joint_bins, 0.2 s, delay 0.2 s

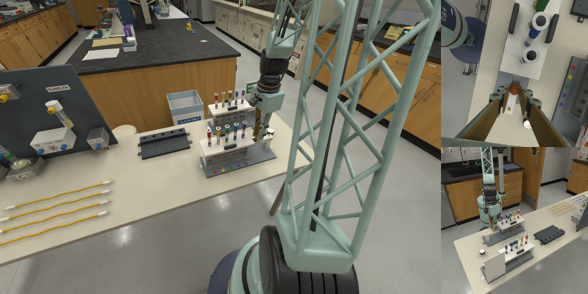R joints 33 23 128 0 29 61, 504 -307 135, 0 0 -100, 100 -7 0, 26. Torso joints 11. Base. Camera 50 170 682, 61 -35 -71, -50 -87 0

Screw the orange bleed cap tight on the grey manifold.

128 128 128 130 128 188 0 128 128 128 128
